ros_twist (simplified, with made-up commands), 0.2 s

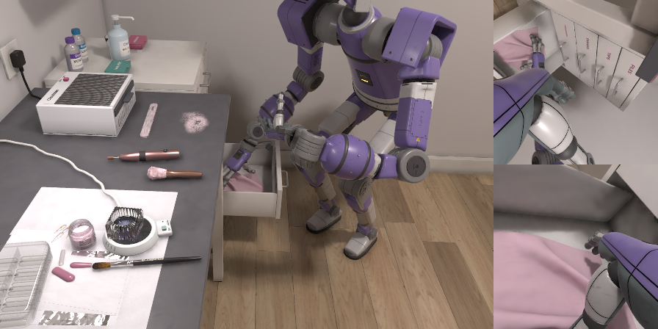R 300 -333 242, 0 0 -100, 100 -4 0, 96, tips 15 -36 107, 21 130 107, 4 131 108, -13 131 105. L 405 -83 709, -49 -76 43, -10 53 84, 96, tips 15 12 123, 21 -106 124, 4 -106 125, -13 -107 122. Camera 1272 709 1315, -57 -59 -57, -73 69 3

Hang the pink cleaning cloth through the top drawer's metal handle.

right_twist: {linear: {x: 0.001, y: -0.003, z: -0.080}, angular: {x: 0.00, y: 0.00, z: 0.00}}
right_gripper: {position: 0.096}
right_thumb: {thumb_x: 0.000, thumb_y: 0.000, thumb_z: 0.000}
right_index: {index_x: 0.000, index_y: 0.000, index_z: 0.000}
right_middle: {middle_x: 0.000, middle_y: 0.000, middle_z: 0.000}
right_ring: {ring_x: 0.000, ring_y: 0.000, ring_z: 0.000}
left_twist: {linear: {x: 0.000, y: 0.000, z: 0.000}, angular: {x: 0.00, y: 0.00, z: 0.00}}
left_gripper: {position: 0.096}
left_thumb: {thumb_x: 0.000, thumb_y: 0.000, thumb_z: 0.000}
left_index: {index_x: 0.000, index_y: 0.000, index_z: 0.000}
left_middle: {middle_x: 0.000, middle_y: 0.000, middle_z: 0.000}
left_ring: {ring_x: 0.000, ring_y: 0.000, ring_z: 0.000}
